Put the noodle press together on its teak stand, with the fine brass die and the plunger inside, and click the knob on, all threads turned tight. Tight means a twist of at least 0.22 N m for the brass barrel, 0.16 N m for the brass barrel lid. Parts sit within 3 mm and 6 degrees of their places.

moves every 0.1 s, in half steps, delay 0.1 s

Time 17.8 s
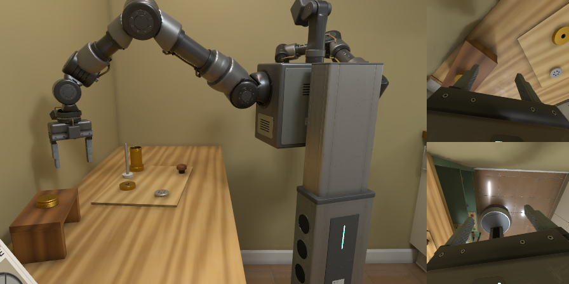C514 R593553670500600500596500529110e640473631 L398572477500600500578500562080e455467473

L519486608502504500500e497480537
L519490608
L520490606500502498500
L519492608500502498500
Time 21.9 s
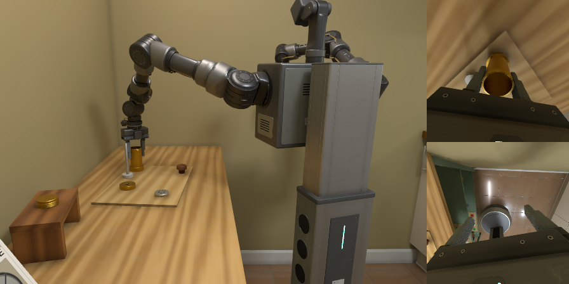C514 R593553671500600500596500529110e640473631 L416598585500600500584500555051e443486543

L502414502500490500500
L504390501500480500500
L502380500500474500500
L499382496500472500500e515450462
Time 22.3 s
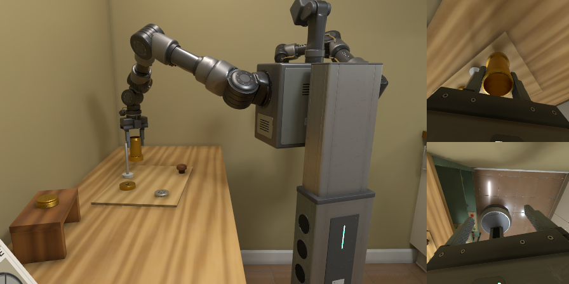C514 R593553671500600500596500529110e640473631 L416583585500600500580500560051e446476540

L497394482500472500500
L493408463500472500500e506466444
L489424433500472500500e498476423
L487440409500472500500
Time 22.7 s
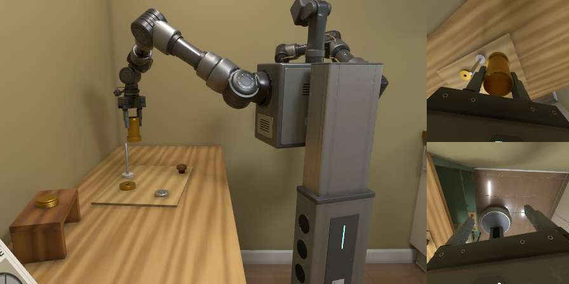C514 R593554671500600500596500529110e640473631 L415561581500600500566500575051e448466530

L484458393500474500500
L481470390498474500500
L481482388498472500500
L482486385498472500500
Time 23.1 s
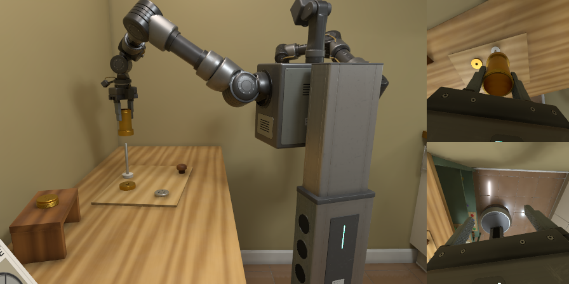C514 R593553670500600500596500529110e640473631 L412552561500600500550500586051e447464511

L482492385500474500500e511500410
L482494385500474500500e517496419
L482496383498472500500e518500423
L483498387498472500500e519504429
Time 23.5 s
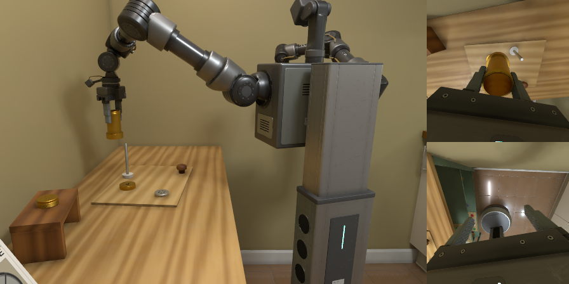C514 R593553671500600500596500529110e640473631 L408550537500600501532499595051e449465491

L480502386498472500500e520506433
L481502388500474500500e523506437
L480504386500474500500e522506443
L482506385498474502500e521506451
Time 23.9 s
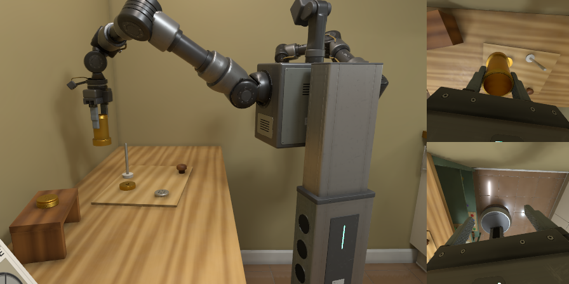C514 R593553671500600500596500529110e640473631 L404551514500600501513499599051e453466477

L480506386498472502500e520506455
L483508389498472500500
L481510388498472500500
L481512390498474500500
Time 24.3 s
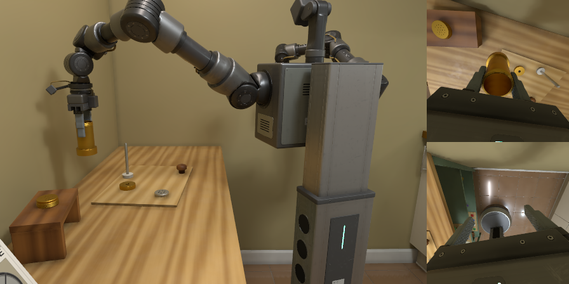C514 R593553670500600500596500529110e640473631 L400553490500600500493500600051e457468467

L481512388500474500500
L483514387500474500500
L483518389498472500500
L481520392498474500500
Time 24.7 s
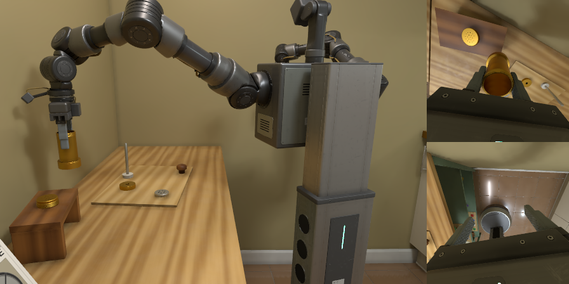C514 R593553670500600500596500529110e640473631 L396557467501600501475499597051e458473461

L483522401498484502500
L486524417
L492528447
L496528476
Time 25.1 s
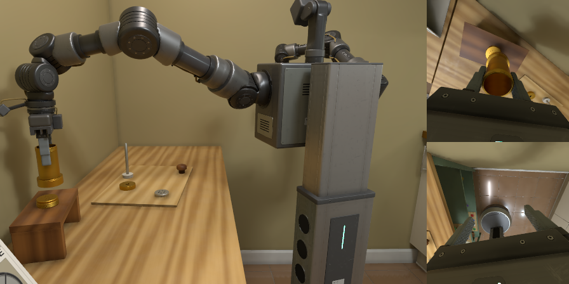C514 R592553670500600500596500529110e640473631 L393562446500600501463499593051e455480459

L499518496
hold
hold
hold
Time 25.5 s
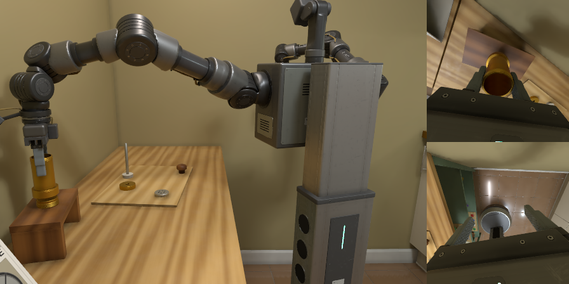C514 R593553670500600500596500529110e640473631 L392567443500600500463500593051e454483458

hold
hold
L502496502
hold
L502494502
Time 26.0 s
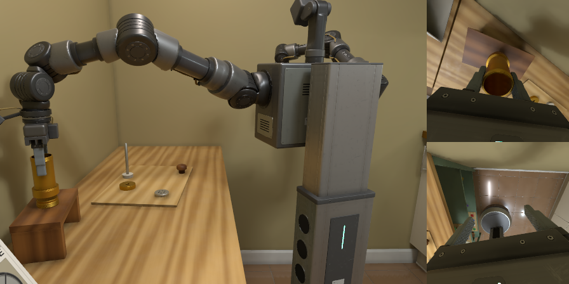C514 R593553670500600500596500529110e640473631 L392567443500600500463500593051e454483458

hold
hold
hold
L502502500
L502510500
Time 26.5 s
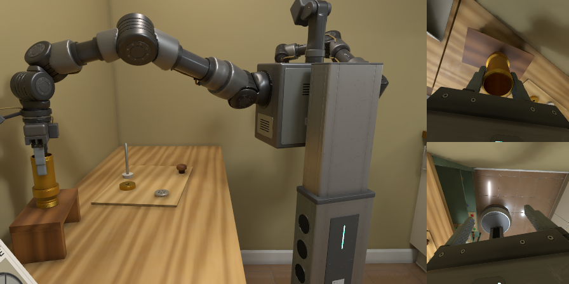C514 R593553670500600500596500529110e640473631 L392567443500600500463500593051e454483458

L502514500
L500512500
L502512500
L502512502
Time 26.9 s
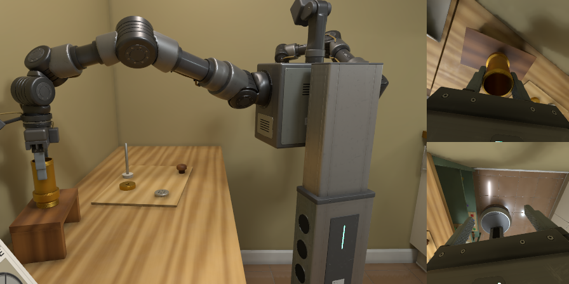C514 R593553670500600500596500529110e640473631 L392570443500600500463500593051e454485458

L502512502
L502510502
hold
L502500500
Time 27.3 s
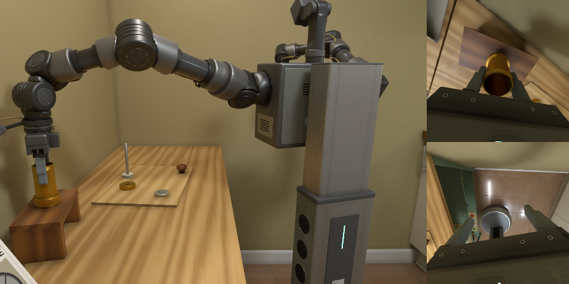C514 R593553670500600500596500529110e640473631 L392573443500600500463500593051e454486457

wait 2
L502500500500540500500
L502500500500580500500
L502500500500600500500
L502500500500602498500
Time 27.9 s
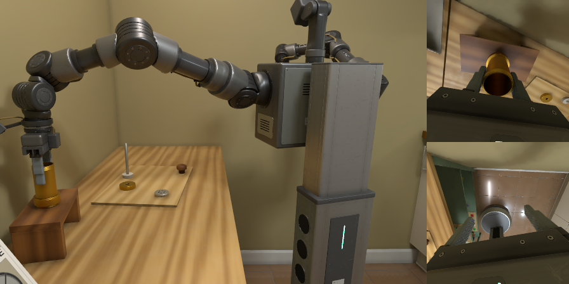C514 R593553671500600500596500529110e640473631 L392573443499600500489500599051e454485458

L502500500500602498500
L502500500500602500500
L502500500500602500500
L502500500498600500500
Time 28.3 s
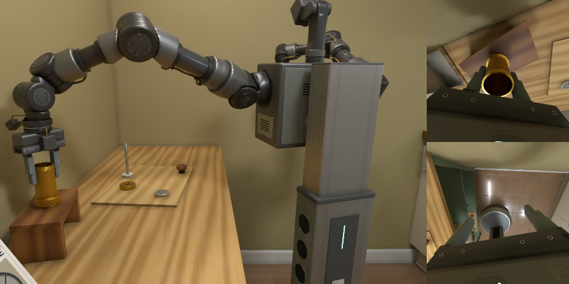C514 R593553671500600500596500529110e640473631 L392573443500600500559500581051e454481461

L502500500498600500500
L502500500498600500500
L502500500498600500500
L502500500498602500500
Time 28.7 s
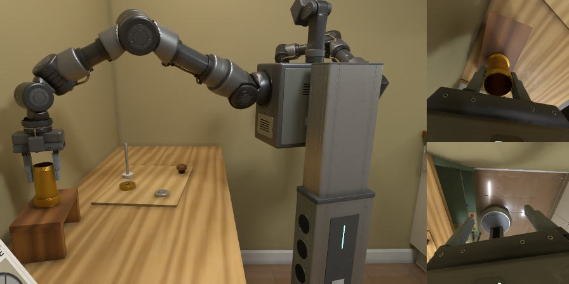C514 R593553671500600500596500529110e640473631 L392573443500600501598500522051e453477464

L502500500498602500500e489488529
L500498500498600500500
L502498500498600500500
L502498500500596500500
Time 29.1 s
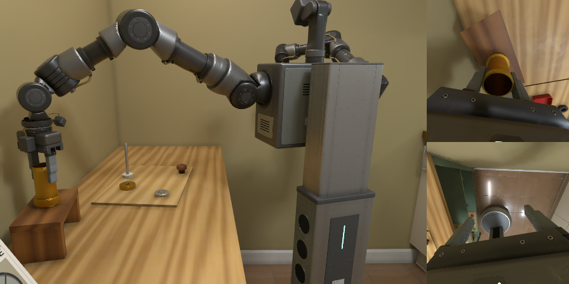C514 R593553671500600500596500529110e640473631 L392573443500600500587500451051e451475469

L502498500500578500500
L502500500500554500510
L502500500500528500509
hold
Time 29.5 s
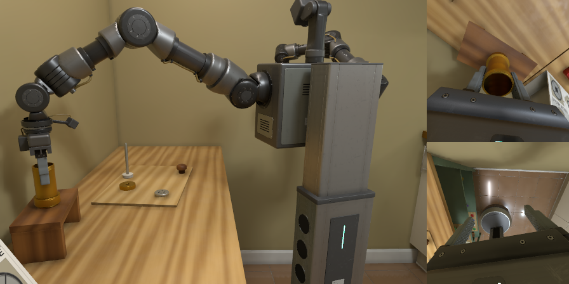C514 R593553671500600500596500529110e640473631 L392573443500600500547500412051e450475472

hold
L500500500500492502500
L500500500500458500500
L500500500500420500500
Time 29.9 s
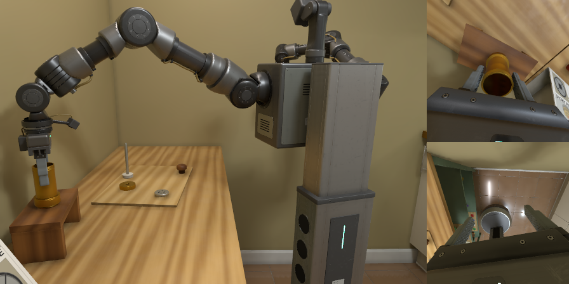C514 R593553671500600500596500529110e640473631 L392573443500600500545500411060e450475472

L500498500500402500500
L500498500500398500500
L500498500500398500500
L500500502500398500500
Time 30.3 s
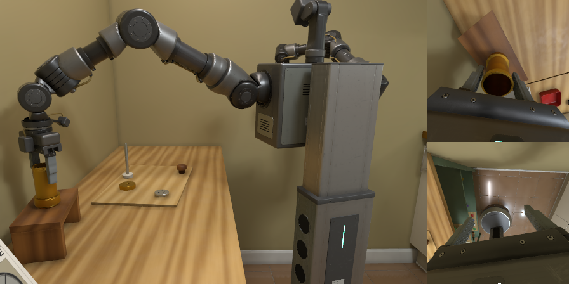C514 R593553670500600500596500529110e640473631 L392573443500600500589500455060e452475468

L500500500500398500500
L500500500500396500500
L500500500500396498500
L500500500500398498500e500512490
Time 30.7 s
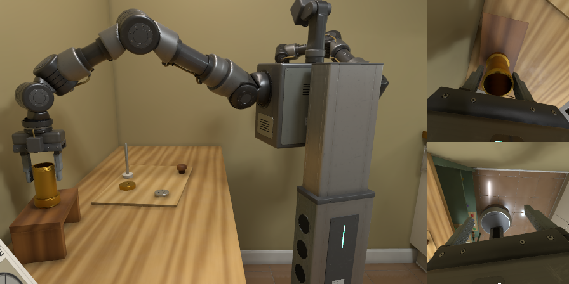C514 R593553671500600500596500529110e640473631 L392573443499600500596501528060e453478464

L500500500500398500500
L502500500500400500500
L502500502500398500500
L500500500500398500500
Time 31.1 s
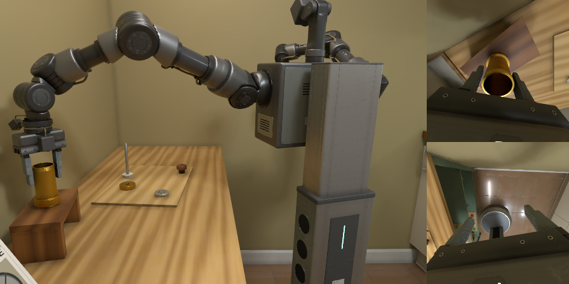C514 R593553671500600500596500529110e640473631 L392573443500600500552500585060e454481460

L500500500500396500500
L500500500500398500500
L500500500500400500500
L500500500500404500500
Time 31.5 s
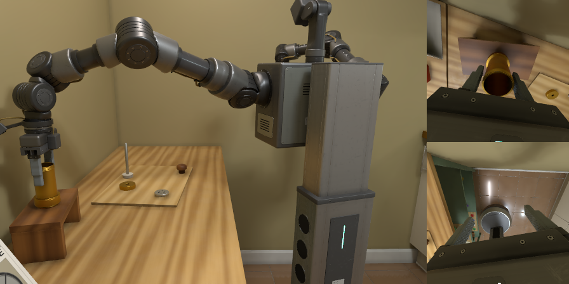C514 R593553670500600500596500529110e640473631 L392573443499600500481500598060e454486457

L502500500500438498500
hold
L500498500500498500500
L500498500500500500460
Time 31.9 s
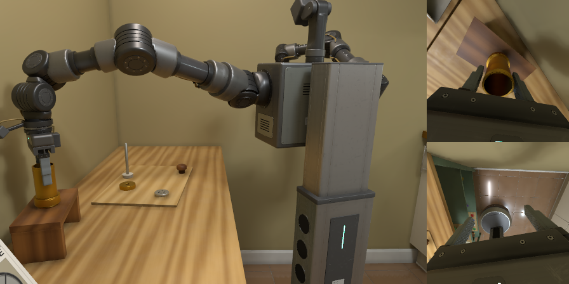C514 R593553670500600500596500529110e640473631 L392573443500600500440500580060e453489456

L502500500500500500460
L502500500500500500460
L500500500
hold
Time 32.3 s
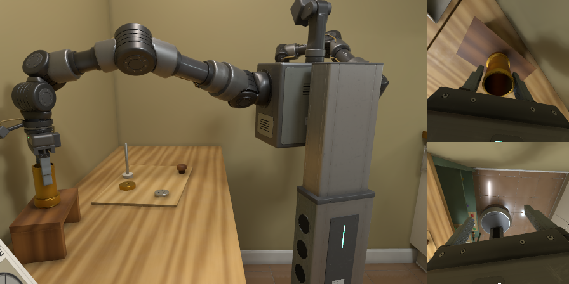C514 R593553671500600500596500529110e640473631 L393573443500600500439500580060e453489456

L500500500500500500460
L502500500500500500490
L502500500500500500490
L500500500500508500490
L500500500500542500500
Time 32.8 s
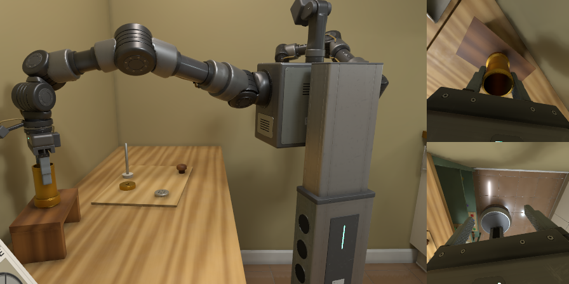C514 R593553671500600500596500529110e640473631 L392573443500600500439500580052e453489456

L500500500500578500500
L500500500500600500500
L500500500500602500500e503470516
L500500500500602500500
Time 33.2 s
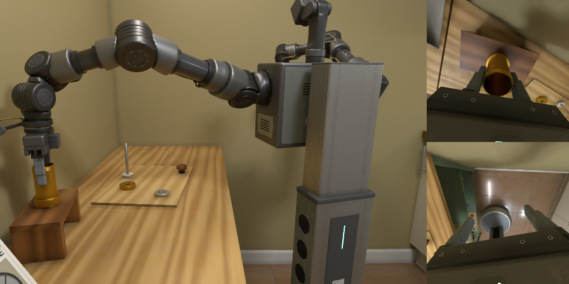C514 R593553671500600500596500529110e640473631 L392573443500600500482500598052e453486457

L500500500500600500500
L500500500500602500500
L500500500500604500500
L500500500500602500500
